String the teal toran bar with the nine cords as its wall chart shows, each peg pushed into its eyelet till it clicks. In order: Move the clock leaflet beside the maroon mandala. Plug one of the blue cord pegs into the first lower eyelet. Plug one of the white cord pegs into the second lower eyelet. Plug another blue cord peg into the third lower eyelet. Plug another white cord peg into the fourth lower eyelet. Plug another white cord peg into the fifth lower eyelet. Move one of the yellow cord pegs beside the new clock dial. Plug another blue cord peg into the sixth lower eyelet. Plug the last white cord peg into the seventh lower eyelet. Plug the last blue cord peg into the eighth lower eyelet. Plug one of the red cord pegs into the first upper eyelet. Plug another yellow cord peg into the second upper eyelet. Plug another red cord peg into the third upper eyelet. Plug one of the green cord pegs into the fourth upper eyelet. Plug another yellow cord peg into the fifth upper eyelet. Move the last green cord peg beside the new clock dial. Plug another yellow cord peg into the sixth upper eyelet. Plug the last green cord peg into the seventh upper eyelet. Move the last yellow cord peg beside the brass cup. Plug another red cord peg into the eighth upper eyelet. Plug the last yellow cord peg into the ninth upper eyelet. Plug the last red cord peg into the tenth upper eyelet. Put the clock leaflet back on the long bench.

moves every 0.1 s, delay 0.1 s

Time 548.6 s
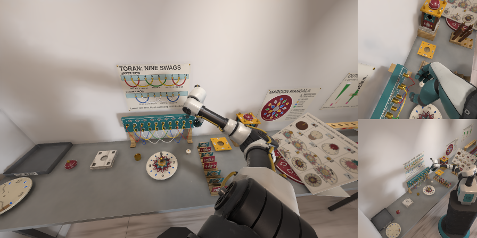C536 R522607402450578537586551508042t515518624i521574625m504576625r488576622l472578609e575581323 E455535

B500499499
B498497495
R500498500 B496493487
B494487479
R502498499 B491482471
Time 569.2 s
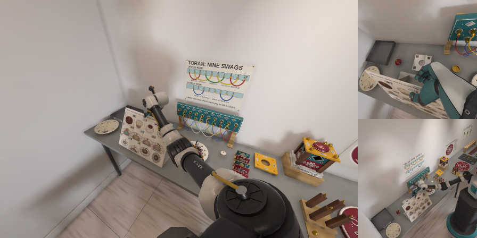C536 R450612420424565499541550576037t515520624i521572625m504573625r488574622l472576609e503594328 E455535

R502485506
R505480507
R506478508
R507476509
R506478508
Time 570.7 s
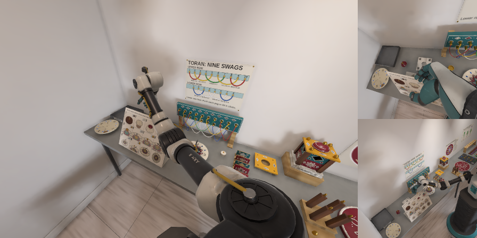C536 R445584414424565501544550575037t515521625i521572625m504573625r488574622l472575609e495584330 E455535

R495496489
R499498496
hold
hold
hold
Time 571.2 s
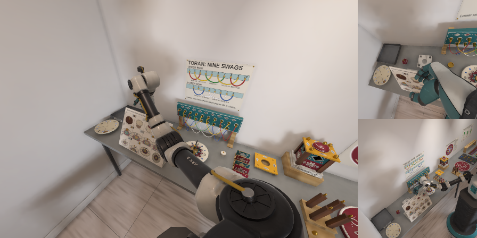C536 R443583410424565501544550575037t515521625i521572625m504573625r488574622l472575609e494586328 E455535

hold
hold
hold
hold
hold
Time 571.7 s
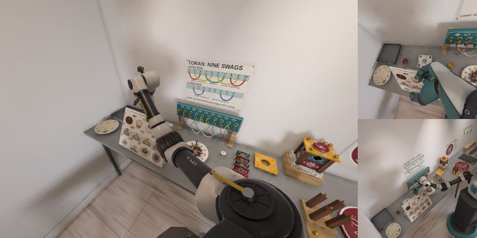C536 R443583410424565501543550575037t515521625i521572625m504573625r488574622l472575609e494586328 E455535

hold
hold
hold
hold
hold
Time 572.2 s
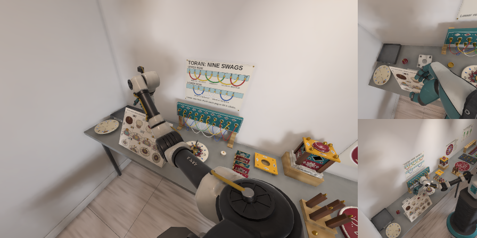C536 R443583410424565501543550575037t515521625i521572625m504573625r488574622l472575609e494586328 E455535

done
